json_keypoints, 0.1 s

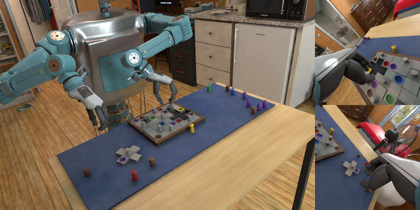R 540 -283 922, -1 1 -100, 97 23 -1, 25, tips 15 27 124, 24 66 125, 6 67 125. L 499 25 875, 9 2 -100, -43 -90 -6, 22, tips 15 -28 124, 24 -65 125, 6 -65 125. Base. Camera 1234 -482 1341, -74 47 -48, 58 81 -11
{"right": {"points": [541.3, -284.0, 1042.0, 518.4, -288.4, 922.2, 561.7, -277.9, 921.8], "thumb": [14.8, 27.0, 124.5], "index": [23.8, 66.4, 125.3], "middle": [6.1, 66.8, 124.9]}, "left": {"points": [488.6, 22.9, 994.7, 490.5, 6.4, 874.1, 508.4, 43.9, 876.4], "thumb": [15.1, -28.5, 124.4], "index": [23.8, -65.0, 125.4], "middle": [5.9, -65.2, 125.3]}, "base": [0.0, 0.0, 0.000]}

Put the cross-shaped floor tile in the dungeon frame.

{"right": {"points": [560.3, -265.5, 1026.0, 537.1, -264.5, 906.2, 581.5, -266.3, 905.8], "thumb": [15.0, 26.9, 124.4], "middle": [6.0, 66.9, 124.9]}, "left": {"points": [491.2, 68.0, 1007.3, 486.7, 51.7, 886.7, 513.6, 83.3, 888.6], "thumb": [15.2, -28.6, 124.4], "index": [24.5, -65.5, 125.6]}}
